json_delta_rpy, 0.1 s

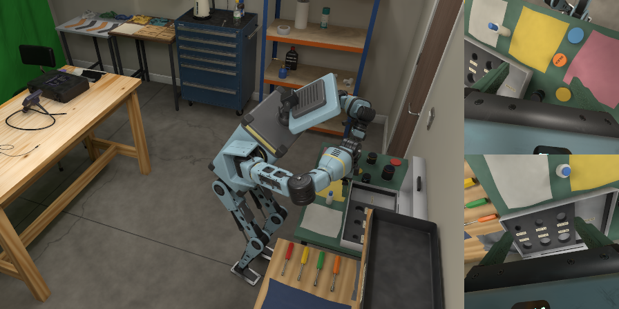R 475 -51 1033, 11 2 -99, -19 98 0, 110. L 385 254 987, -8 -45 -89, -37 84 -40, 110. Base. Camera 711 -1328 2192, -43 64 -63, 83 55 0

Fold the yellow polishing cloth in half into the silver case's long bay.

{"left": {"position": {"x": 5.6, "y": -13.7, "z": -0.5}, "rotation": {"roll": 1.7, "pitch": 0.3, "yaw": -1.4}}}
